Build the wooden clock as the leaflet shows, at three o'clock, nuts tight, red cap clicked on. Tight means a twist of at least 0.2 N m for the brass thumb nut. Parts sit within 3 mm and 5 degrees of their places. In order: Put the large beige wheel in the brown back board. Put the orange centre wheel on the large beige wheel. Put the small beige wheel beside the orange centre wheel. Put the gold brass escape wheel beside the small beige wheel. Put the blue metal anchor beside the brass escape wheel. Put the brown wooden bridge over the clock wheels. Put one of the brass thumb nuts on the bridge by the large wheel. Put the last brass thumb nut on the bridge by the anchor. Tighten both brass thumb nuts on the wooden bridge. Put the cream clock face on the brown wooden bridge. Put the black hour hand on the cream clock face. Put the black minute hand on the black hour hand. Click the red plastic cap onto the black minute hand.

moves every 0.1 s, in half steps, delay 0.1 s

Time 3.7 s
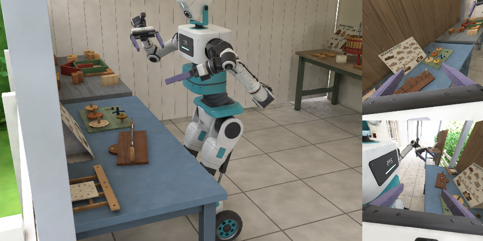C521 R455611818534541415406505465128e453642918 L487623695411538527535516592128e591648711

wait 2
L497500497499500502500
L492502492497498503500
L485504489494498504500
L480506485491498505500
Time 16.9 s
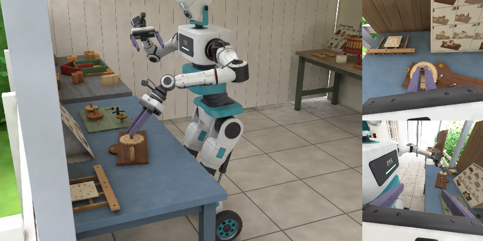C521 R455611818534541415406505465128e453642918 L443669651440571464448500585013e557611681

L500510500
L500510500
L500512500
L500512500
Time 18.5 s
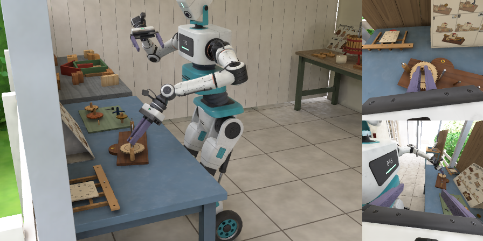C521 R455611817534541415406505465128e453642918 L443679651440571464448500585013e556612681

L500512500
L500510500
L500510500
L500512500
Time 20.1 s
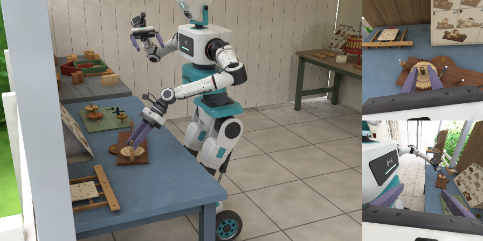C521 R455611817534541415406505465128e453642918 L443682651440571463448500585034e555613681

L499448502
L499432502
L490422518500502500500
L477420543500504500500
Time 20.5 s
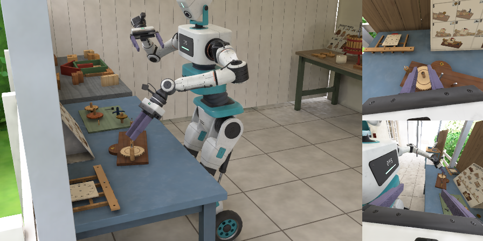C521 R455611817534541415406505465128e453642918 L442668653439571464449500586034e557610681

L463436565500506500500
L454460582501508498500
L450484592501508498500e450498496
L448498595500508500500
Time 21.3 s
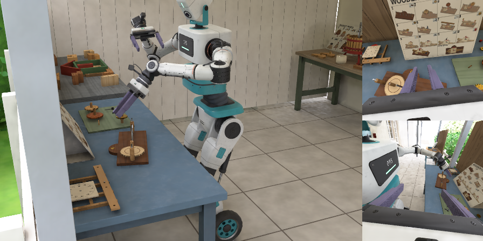C521 R455611817534541415406505465128e453642918 L421660690436571471459500591034e534612682

L448512595500510500500e427510519
L448512595500508500500e425508522
L448512595502508501500e425508527
L448510595500510500500
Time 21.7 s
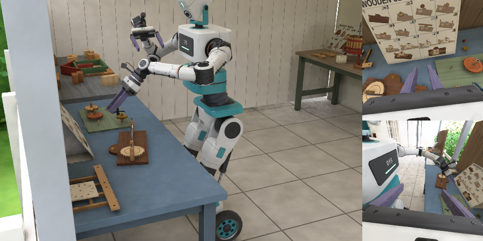C521 R455612817534541415406505465128e453642918 L410663711434571475465500594034e517614687

L450510596500510500500
L450512596500508500500
L448512595499508502500
L448512595500510500500e434506552
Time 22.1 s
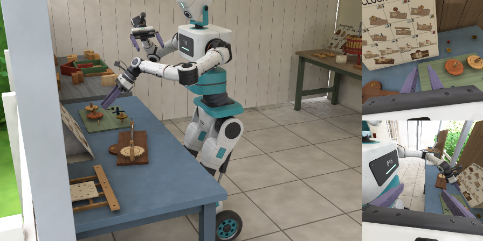C521 R455611817534541415406505465128e453642918 L398665732433571479471500596034e500617697

L452512592500510500500e436504557
L453510589501508503500e442508560
L459516580502506501500e452510556
L464516569500506500500
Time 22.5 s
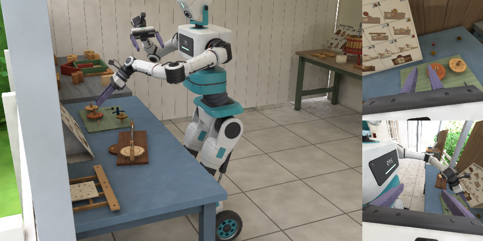C521 R455611818534541415406505465128e453642918 L388668752432571483476500597034e487619710

L473518552500506500500
L481520535
L490514518
L497504507499502502500
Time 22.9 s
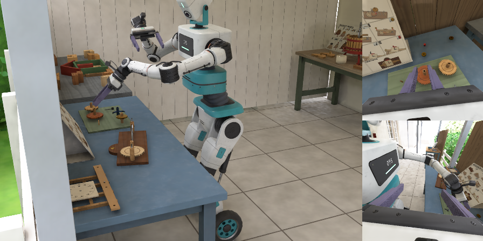C521 R455611817534541415406505465128e453642918 L384672760432572485479500598034e483620716

L499500502
hold
hold
L498510499
L494524498
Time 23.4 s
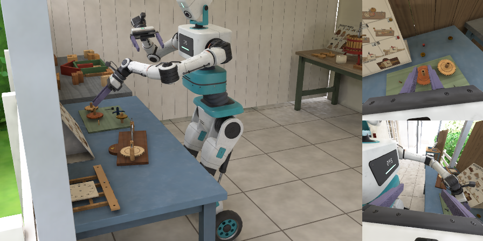C521 R455611818534541415406505465128e453642918 L383672760431571485480500598034e483621717

L492534499
L492538499
L494534499
L494528498502500501500
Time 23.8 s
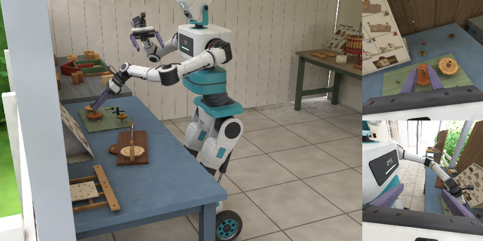C521 R455611818534541415406505465128e453642918 L382680760431571485480501598034e483625719

L496516500
L498506499
hold
hold
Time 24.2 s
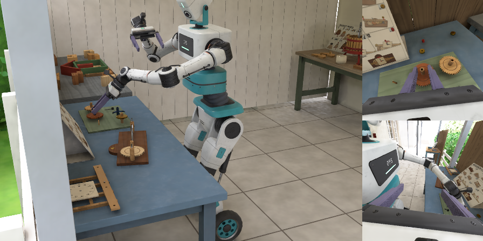C521 R455611818534541415406505465128e453642918 L381683760431571486480500598034e483626719

L500500500500500500466
hold
hold
hold
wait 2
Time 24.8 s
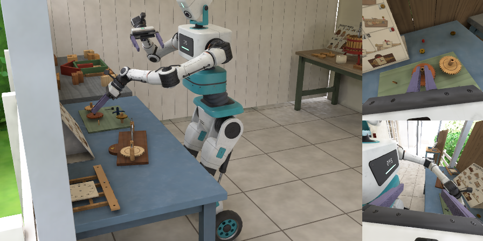C521 R455611818534541415406505465128e453642918 L381683760431571486480500598013e483626719

L500496500
L500480500
L500462500
L502450496
L507446490
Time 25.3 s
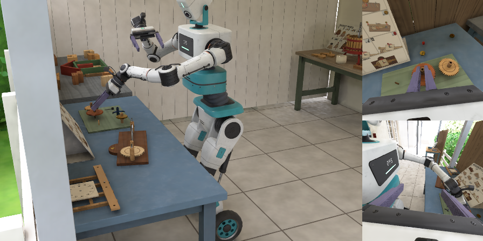C521 R455611818534541415406505465128e453642918 L381675759431571486480500598013e483623718

L520452469500498500500
L533462449500494500500e526474455
L543472431500492500500
L546476424500492500500
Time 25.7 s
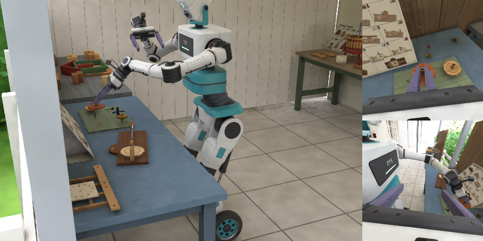C521 R455611818534541415406505465128e453642918 L386667752431571484477500597013e486619712

L551480417501492498500
L555480413499490497500
L557480409498490499500
L557482409500490500500
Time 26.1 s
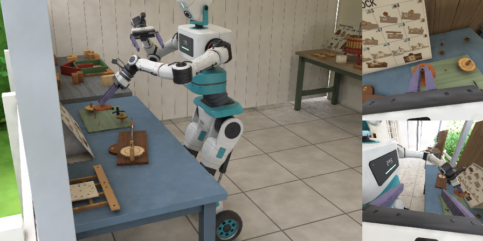C521 R455611818534541415406505465128e453642918 L398663733432571480471500596013e498617699

L557484407500490500500e573482453
L557484407500490500500
L557482409501490498500
L558484410501490498500
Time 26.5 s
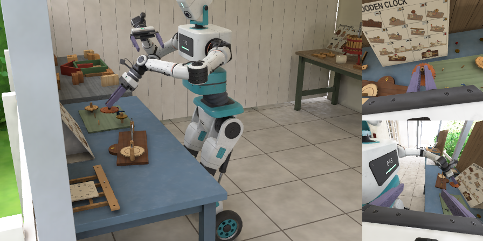C521 R455611818534541415407505465128e453642918 L412658710434571474463499593013e519613686

L559482408498490499500
L559482408498490499500
L557482409500490500500
L556484411500490500500e576484489
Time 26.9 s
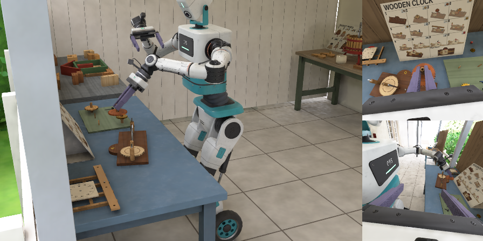C521 R455611818534541415407505465128e453642918 L425654690436571469456500590013e537611681

L554486414500490500500e568482494
L552488420500490500500
L544492428498492499500
L538498438499494497500
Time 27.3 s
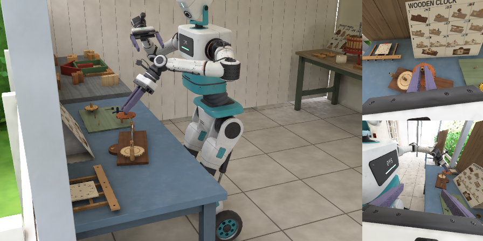C521 R455611818534541415406505465128e453642918 L435652675438571465451500587013e548608681

L528506455501494498500
L519508471500496500500
L508506486
hold
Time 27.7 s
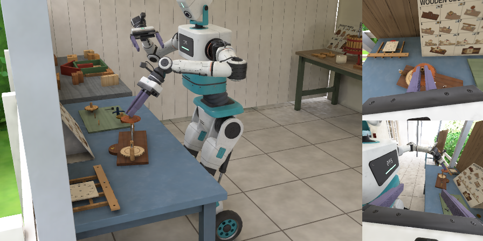C521 R455611817534541415406505465128e453642918 L441653666440571463448500586013e556608681

hold
hold
L500502500
L500506500
L501510498
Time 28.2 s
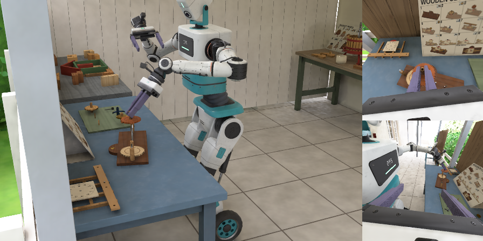C521 R455611818534541415406505465128e453642918 L441654666440571463448500585013e556608681

L501510498
L500510500
L500512500
L500512500
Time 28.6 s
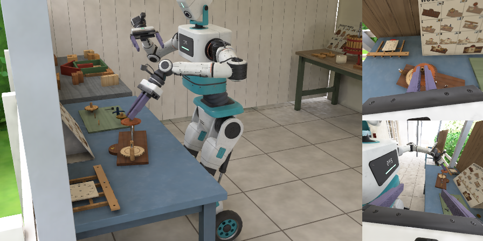C521 R455611818534541415406505465128e453642918 L441656666440571463448500585013e556608681

L500512500
L500512500501500503500
L500508500
L500502500500500500500
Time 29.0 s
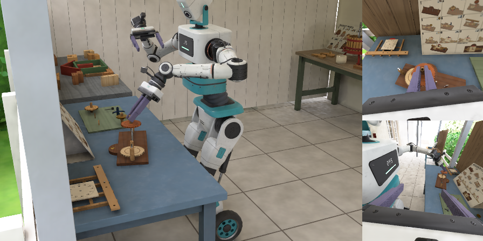C521 R455611818534541415406505465128e453642918 L441658666439571464448499585013e556609681

hold
hold
L500502500
L500516500
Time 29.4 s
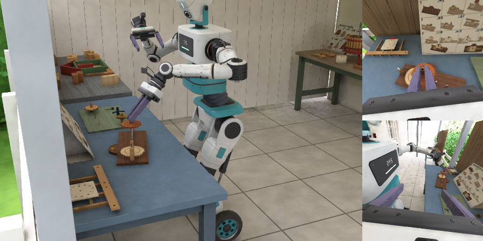C521 R455611818534541415406505465128e453642918 L441658666440571464448500585013e556609681

L500532500
L500544500
L500550500
L500554500
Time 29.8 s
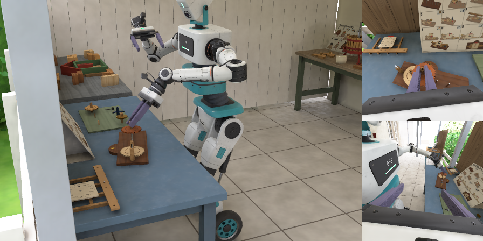C521 R455611818534541415406505465128e453642918 L441667666440571463448500585013e555611681

L500554500
L500550500
L500544500
L500536500
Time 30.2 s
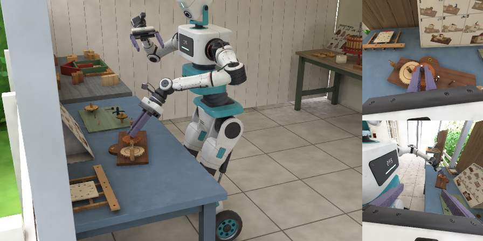C521 R455611818534541415406505465128e453642918 L441677666440571463448500585013e554613681

L500526500
hold
L500502500
L500502500
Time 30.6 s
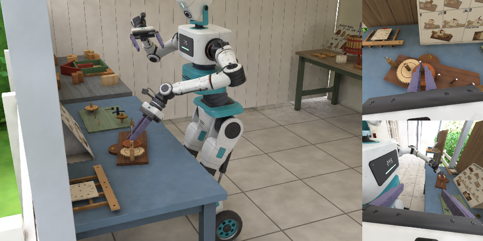C521 R455611818534541415406505465128e453642918 L441682666440571463448500585013e554614681

hold
L500502500500500500521
hold
hold
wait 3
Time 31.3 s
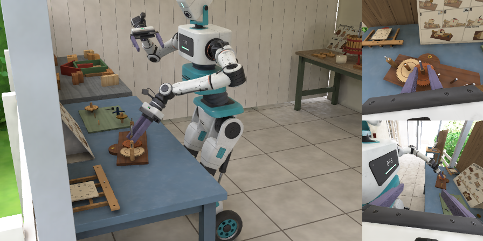C521 R455611818534541415406505465128e453642918 L441682666440571463448500585034e553614681

L500496500
L500482500
L500464500
L499444502
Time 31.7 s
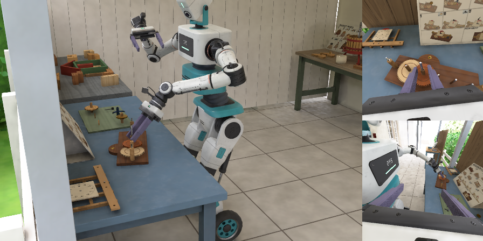C521 R455611817534541415406505465128e453642918 L441678666439571463448500585034e554613681

L498428504e505476498
L491412511500502500500
L485408524500504500500
L474420545501506498500
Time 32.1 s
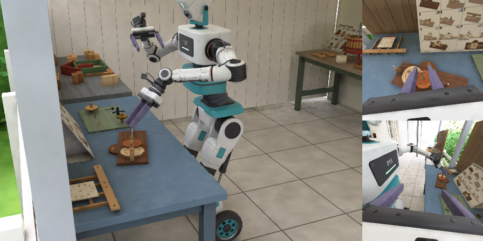C521 R455611818534541415406505465128e453642918 L439660669439571464449500586034e555609681

L463436567500508500500
L453462580500510500500
L449484587500510500500
L448502591500510500500
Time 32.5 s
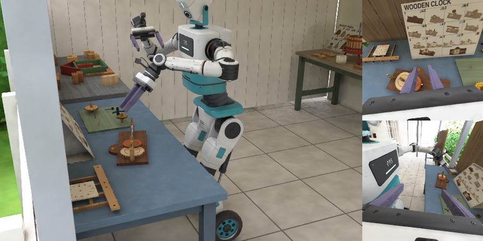C521 R455611818534541415406505465128e453642918 L430651685437571469455500589034e543609681

L448512591500512500500e429506509
L448518591500512500500e427504512
L449518589500512500500
L451518590500512500500
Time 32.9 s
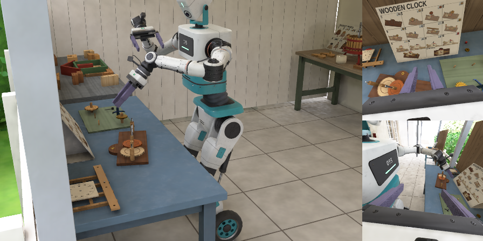C521 R455611817534541415406505465128e453642918 L418654705435571474463500593034e526610683

L450516592500512500500
L448518591500512500500
L448518591502510501500e429510535
L451516590502510501500e431504538
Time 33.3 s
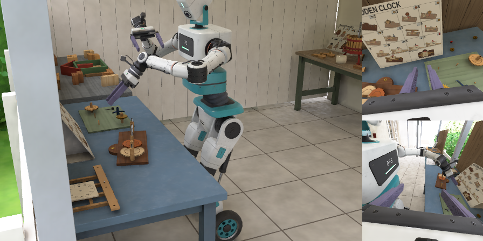C521 R455611817534541415406505465128e453642918 L407658725433571480471500596034e510613690

L450514592499512502500
L450516592499512502500
L450518592500512500500
L451516590500512500500
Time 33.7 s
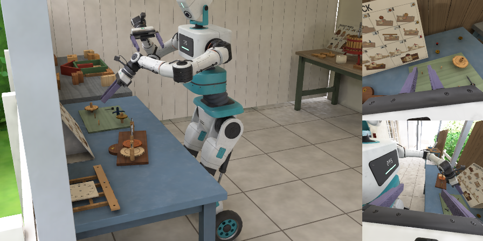C521 R455611817534541415406505465128e453642918 L396661745431571485479500598034e495616701

L451516590500512500500
L451518590500512500500e446504564
L451518590502512501500
L452516586501512503500
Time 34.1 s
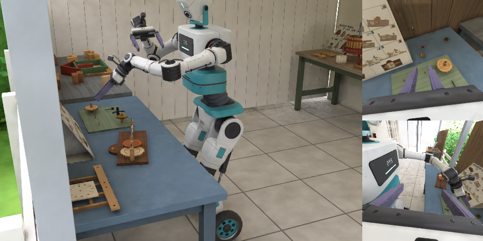C521 R455611818534541415406505465128e453642918 L385665764431572491488500599034e483617715

L457518580499510502500
L462518569500510500500
L467518557502508501500
L476520540501506503500
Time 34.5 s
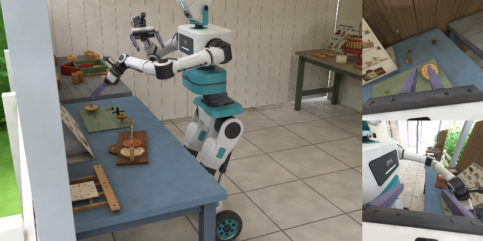C521 R455611818534541415406505465128e453642918 L376669780430572496495500600034e476619729

L487520525
L494512513
hold
hold
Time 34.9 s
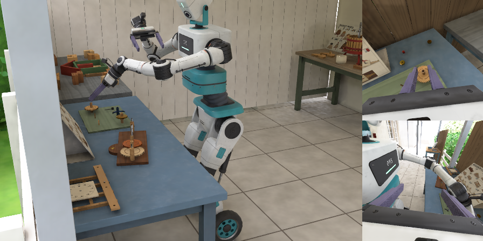C521 R455611818534541415406505465128e453642918 L374672783430571497496500600034e475621732

hold
L496512500
L492526499
L491534501
L491532501
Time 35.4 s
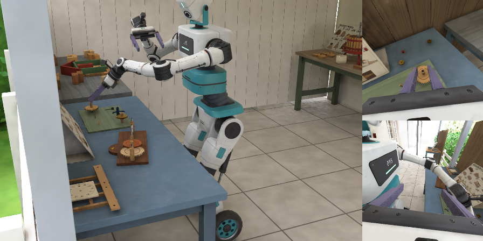C521 R455611818534541415406505465128e453642918 L373676783430571497496500600034e475623734

L494526499
L496518498
L497510501
hold
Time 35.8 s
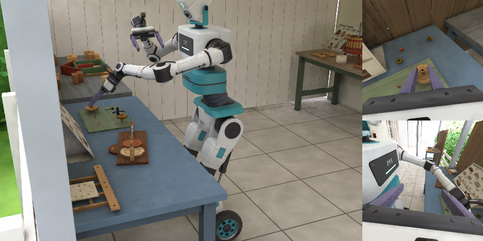C521 R455611817534541415406505465128e453642918 L372681783430571497496500600034e475625735

hold
hold
L500500500501500498466
hold
hold
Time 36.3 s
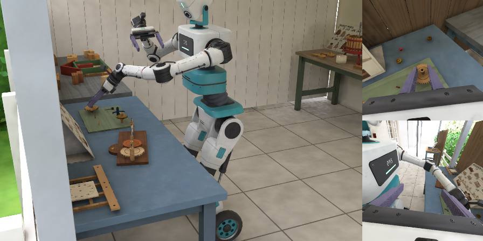C521 R455611818534541415406505465128e453642918 L372681783430571497496500600034e475625735

hold
hold
L500500500
L500490500
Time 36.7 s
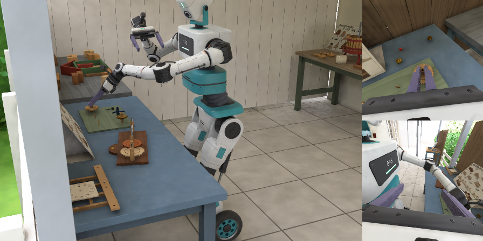C521 R455611817534541415406505465128e453642918 L372681783430571497496500600013e475625736

L500474500
L501458498
L502448494
L511450481
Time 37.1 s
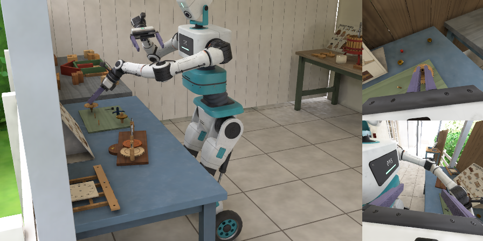C521 R455611818534541415406505465128e453642918 L372676783430571498496500600013e475623735

L526462459500496500500e514476452
L539474439500494500500
L547482427500494500500
L550488419500492500500
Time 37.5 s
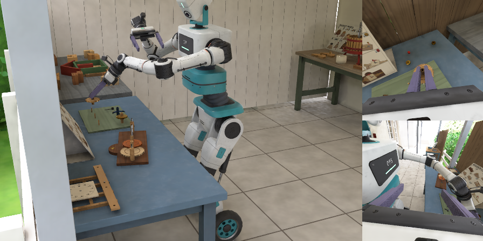C521 R455611818534541415406505465128e453642918 L378667773430571496494500600012e480618721

L555492413500490500500
L558496410501490498500
L559496408499492497500e562490427
L557496407498492499500e567490431
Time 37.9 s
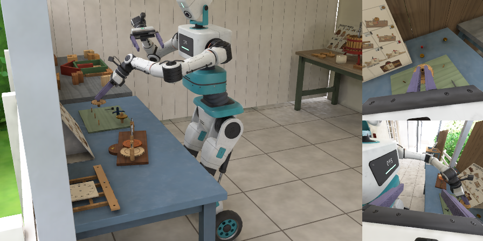C521 R455611818534541415406505465128e453642918 L391665754430571491487499599012e492617704

L557496407500490500500e571494437
L560498406501490498500e575492441
L560496406501490498500
L559496408498492499500
